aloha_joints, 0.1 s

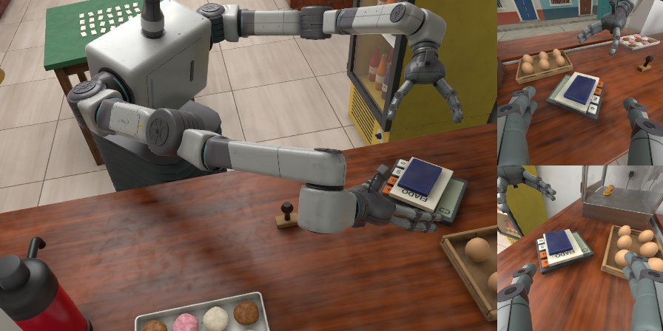R joints 111 7 -38 13 93 -77 22, 902 -146 121, 36 79 -49, 93 -37 9, 126, tips 0 -74 145, 12 73 147, -12 73 147. L joints 103 30 -61 62 111 -64 46, 850 118 141, 36 -80 -48, -93 -37 -8, 126, tips 0 74 146, 12 -73 147, -12 -73 147. Torso joints 150. Camera 1016 -754 791, -46 56 -69, 82 57 -8
[1.789, 0.521, -1.061, 1.084, 1.929, -1.109, 0.805, 1.00, 0.000, 0.074, 0.146, 0.012, -0.073, 0.147, -0.012, -0.073, 0.147, 1.931, 0.126, -0.659, 0.233, 1.616, -1.342, 0.376, 1.00, 0.000, -0.074, 0.145, 0.012, 0.073, 0.147, -0.012, 0.073, 0.147, 0.150]

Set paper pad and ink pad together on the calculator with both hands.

[1.789, 0.524, -1.061, 1.091, 1.928, -1.108, 0.809, 1.00, 0.000, 0.073, 0.146, 0.012, -0.073, 0.147, -0.012, -0.073, 0.147, 1.945, 0.117, -0.658, 0.201, 1.617, -1.345, 0.360, 1.00, 0.000, -0.074, 0.145, 0.012, 0.073, 0.147, -0.012, 0.073, 0.147, 0.150]
